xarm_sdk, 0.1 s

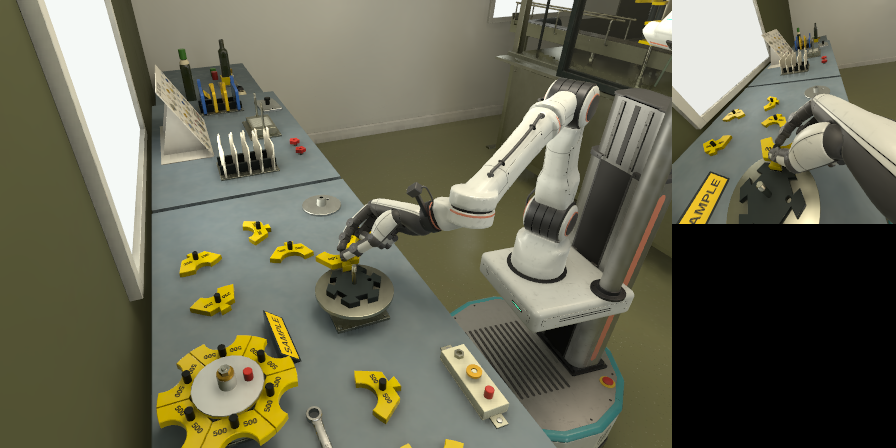R 686 122 104, 74 2 -67, 4 -100 0, 0, tips 31 53 178, 31 82 176, 8 57 91, -14 53 83, -30 53 77. Camera 894 895 700, -19 -82 -55, -97 24 -3
arm.set_servo_cartesian([685.6, 121.8, 104.4, 179.7, -48.0, 2.3])
arm.set_gripper_position(0)
arm.move_thumb(31.2, 53.0, 177.6)
arm.move_index(31.0, 82.4, 175.8)
arm.move_middle(7.6, 57.0, 90.8)
arm.move_ring(-14.1, 53.4, 82.9)
arm.move_little(-30.4, 53.2, 77.3)

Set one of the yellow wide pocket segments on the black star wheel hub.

arm.set_servo_cartesian([686.8, 120.9, 101.3, 179.5, -48.3, 2.4])
arm.move_thumb(33.1, 69.6, 172.1)
arm.move_index(29.8, 70.0, 171.1)
arm.move_middle(7.6, 57.0, 90.7)
arm.move_ring(-13.6, 53.4, 83.6)
arm.move_little(-29.7, 53.0, 77.5)
